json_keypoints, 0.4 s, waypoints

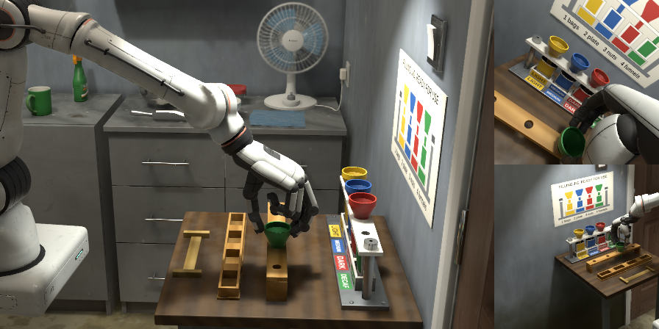R 662 9 101, 0 0 -100, 100 9 0, 51, tips 21 31 177, 34 103 178, 9 103 178, -14 57 93, -30 56 84. Base. Camera 754 -1206 694, -12 93 -35, 99 13 1
{"arm": {"points": [662.0, 9.2, 221.2, 626.6, 6.1, 101.2, 697.0, 12.5, 101.2], "thumb": [21.3, 30.9, 176.8], "index": [33.6, 102.9, 177.9], "middle": [8.8, 102.8, 178.0], "ring": [-14.1, 57.3, 93.0], "little": [-30.2, 55.5, 83.6]}, "base": [0.0, 0.0, 0.000]}

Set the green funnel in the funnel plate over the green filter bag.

{"arm": {"points": [661.8, 9.6, 243.2, 634.4, 7.2, 123.2, 689.0, 12.2, 123.2], "thumb": [21.3, 36.3, 175.7], "index": [33.6, 99.7, 177.9], "middle": [8.8, 99.3, 177.0], "ring": [-14.0, 57.3, 86.1], "little": [-29.1, 57.1, 78.4]}}
